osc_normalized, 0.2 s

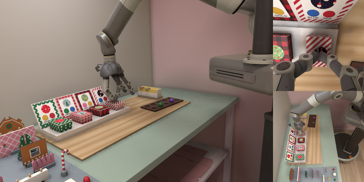R 529 433 94, 2 -4 -100, 52 -85 4, 0, tips 0 -12 176, 30 111 168, 0 8 179, -30 103 172. Base. Camera -497 637 371, 93 -29 -24, -31 -95 -5

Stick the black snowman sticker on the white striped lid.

[0.006, -0.005, -0.006, 0.102, 0.053, 0.005, 1.00, 0.000, 0.000, 0.000, 0.000, 0.000, 0.000, 0.000, 0.000, 0.000, 0.000, 0.000, 0.000, 0.000, 0.000, 0.000]
